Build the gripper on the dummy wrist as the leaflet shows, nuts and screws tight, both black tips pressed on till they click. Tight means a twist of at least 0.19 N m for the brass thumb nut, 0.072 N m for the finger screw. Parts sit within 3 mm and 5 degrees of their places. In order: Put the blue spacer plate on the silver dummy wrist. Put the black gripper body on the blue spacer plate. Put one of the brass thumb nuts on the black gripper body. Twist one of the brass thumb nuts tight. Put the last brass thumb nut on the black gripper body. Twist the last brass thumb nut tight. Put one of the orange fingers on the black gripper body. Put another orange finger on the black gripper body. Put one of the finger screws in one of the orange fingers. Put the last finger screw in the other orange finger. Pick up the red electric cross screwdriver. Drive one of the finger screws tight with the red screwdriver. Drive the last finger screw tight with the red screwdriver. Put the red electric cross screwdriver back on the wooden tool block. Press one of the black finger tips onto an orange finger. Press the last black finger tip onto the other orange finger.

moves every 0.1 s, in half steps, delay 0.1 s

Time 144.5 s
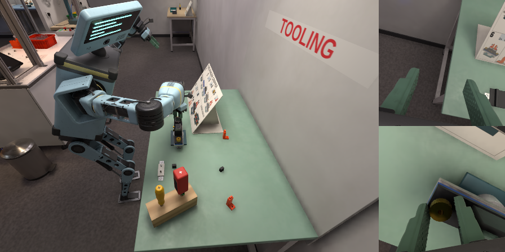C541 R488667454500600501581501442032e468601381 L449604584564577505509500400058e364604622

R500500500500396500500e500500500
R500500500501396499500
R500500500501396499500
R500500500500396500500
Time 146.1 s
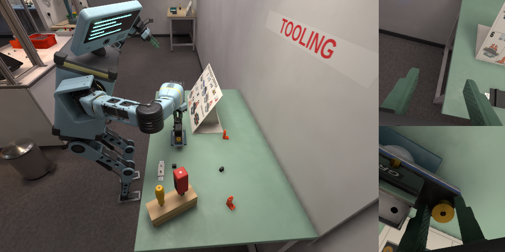C541 R488667454500600501423500564032e468604380 L449604584564577505509500400058e364604622

R500500500500490500500
R501500499500542500500
R501500499500578500500
R501500499500596500492e500496500
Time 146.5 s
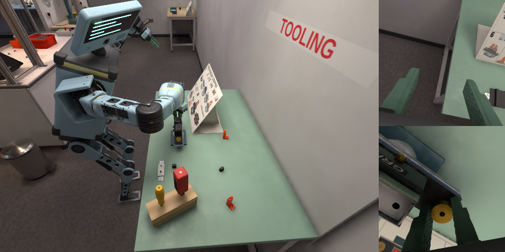C541 R488667454500600501433499574024e468604380 L449604584564577505509500400058e364604622

R501500499500604500500
R501500499499606501500
R501500499499606501500e500494500
R503500497500608500500
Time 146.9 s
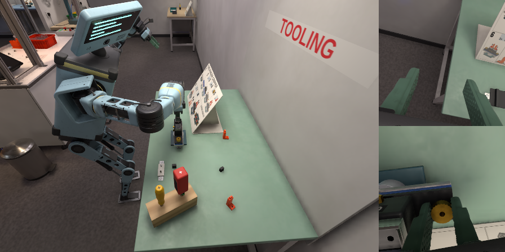C541 R488667454500600501495499600024e468603380 L449604584564577505509500400058e364604622

R503500497500608500500
R503500497500606500500e499494499
R501500496500606500500
R501500496499606501500
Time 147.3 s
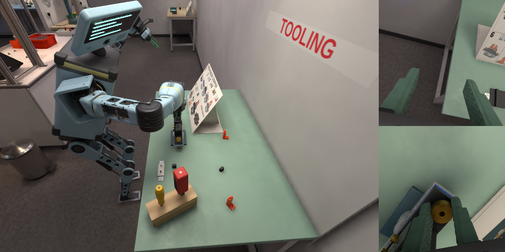C541 R488667454500600501568499573024e468602381 L449603584564577505509500400058e364604622

R501500496499606501500
R501500496497608500504e500492500
R500500497497608500500
R500500497499606501500
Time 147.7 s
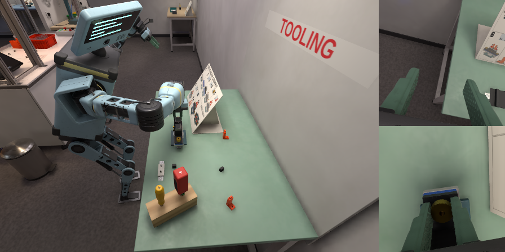C541 R488667454500600501600500502024e468602381 L449604584564577505509500400058e364604622

R499500496500606500500e499496499
R499500496500606500500
R499500496499606501500
R499500496499606501500e500492503
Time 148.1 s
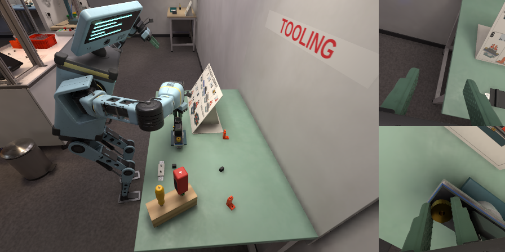C541 R488667454500600501571501430024e468601381 L449604584564577505509500400058e364604622

R500500497499606501500
R500500497499606501500
R500500497499606501500
R499500496500606500500e499492499
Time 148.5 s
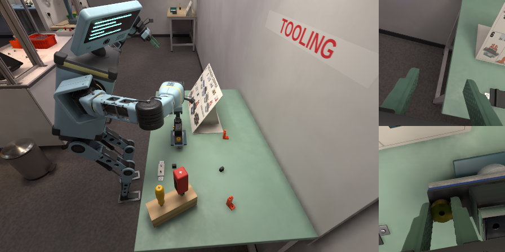C541 R488667454500600501499501400024e468601381 L449604584564577505509500400058e364604622

R500500497500606500500
R500500497499606501500
R500500497500606503500
R500500497500604500500e499492499
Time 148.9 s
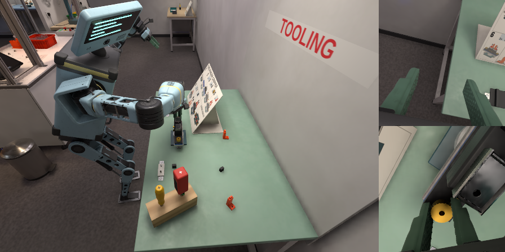C541 R488667454500600501428501431024e468600381 L449604584564577505509500400058e364605622

R500500497500590500500
R500500497499568501500
R500500497499538501500
hold
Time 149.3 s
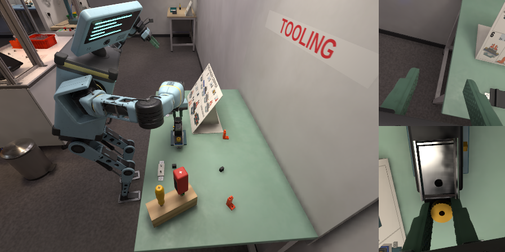C541 R488667454500600501401500484024e468599381 L449604584564577505509500400058e364605622

hold
R500500497500474500510
R499500499500444500508
R500500500500420500500e501500504
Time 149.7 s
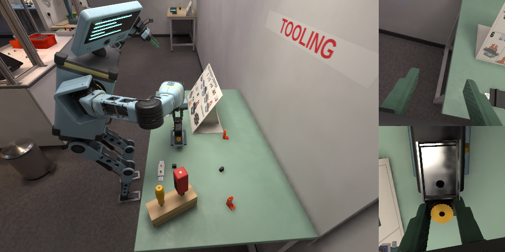C541 R488667454500600501404500472034e468599381 L449604584564577505509500400058e364605622

R500500500500404500500
R499500501500396500500
R500500500499394499500e500498500
R500500500501396499500
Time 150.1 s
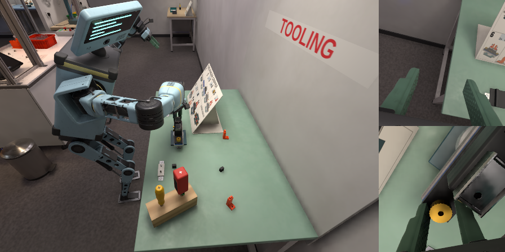C541 R488667454500600501456500410032e468600381 L449604584564577505509500400058e364604622

R500500500500396500500
R500502500500394500500
R501500501500394500500e501502501
R500498500500396500500
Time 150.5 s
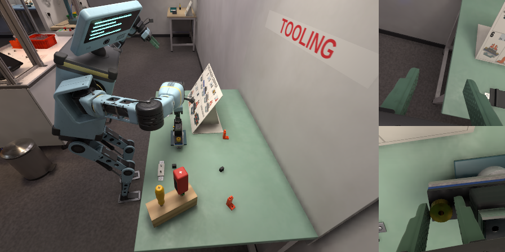C541 R488667454500600501525501403032e468601381 L449604584564577505509500400058e364604622

R500498500501396499500
R500500500501396499500e499498499
R499502499500396500500
R500500500500394500500
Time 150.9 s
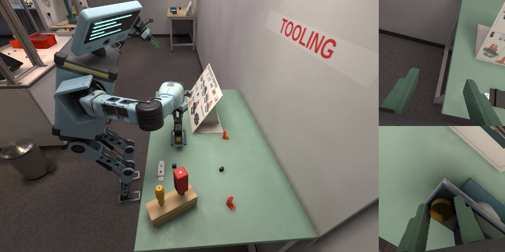C541 R488667454500600501586500449032e468601381 L449603584564577505509500400058e364604622

R500500500500394500500
R500500500501396499500
R500500500501396499500e500500500
R500500500500396500500
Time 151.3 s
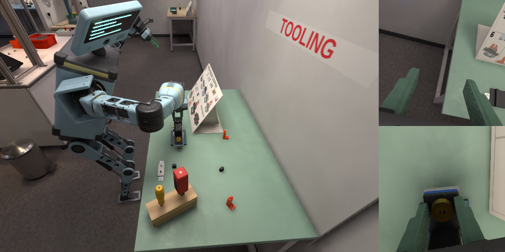C541 R488667454500600501596500527032e468603380 L449604584564577505509500400058e364604622

R500500500500394500500
R500500500500394500500e500500500
R500500500499396499500
R501500501501396499500
